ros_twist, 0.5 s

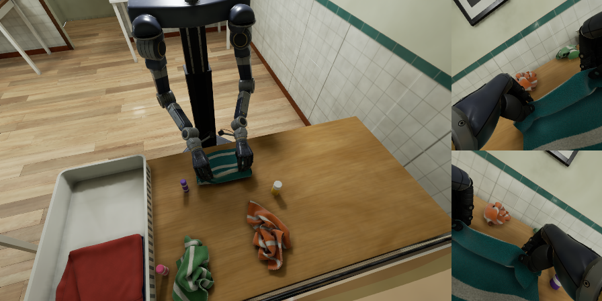R 556 -76 864, 54 18 -83, 84 0 54, 0, tips 18 34 124, 21 50 125, 2 48 126, -13 47 122, -28 49 109. L 555 80 863, 54 -17 -83, -84 0 -55, 1, tips 16 -33 124, 21 -49 125, 2 -48 126, -13 -47 122, -28 -49 109. Base. Camera 1046 -119 1733, -58 15 -80, 26 97 -1

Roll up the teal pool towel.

right_twist: {linear: {x: -0.013, y: 0.001, z: -0.011}, angular: {x: -0.01, y: -0.05, z: 0.00}}
right_gripper: {position: 0.000}
right_thumb: {thumb_x: 0.000, thumb_y: 0.000, thumb_z: 0.000}
right_index: {index_x: 0.000, index_y: 0.000, index_z: 0.000}
right_middle: {middle_x: 0.000, middle_y: 0.000, middle_z: 0.000}
right_ring: {ring_x: 0.000, ring_y: 0.000, ring_z: 0.000}
right_little: {little_x: 0.000, little_y: 0.000, little_z: 0.000}
left_twist: {linear: {x: -0.012, y: -0.003, z: -0.009}, angular: {x: 0.00, y: -0.06, z: 0.00}}
left_gripper: {position: 0.000}
left_thumb: {thumb_x: 0.000, thumb_y: 0.000, thumb_z: 0.000}
left_index: {index_x: 0.000, index_y: 0.000, index_z: 0.000}
left_middle: {middle_x: 0.000, middle_y: 0.000, middle_z: 0.000}
left_ring: {ring_x: 0.000, ring_y: 0.000, ring_z: 0.000}
left_little: {little_x: 0.000, little_y: 0.000, little_z: 0.000}
cmd_vel: {linear: {x: 0.000, y: 0.000}, angular: {z: 0.000}}
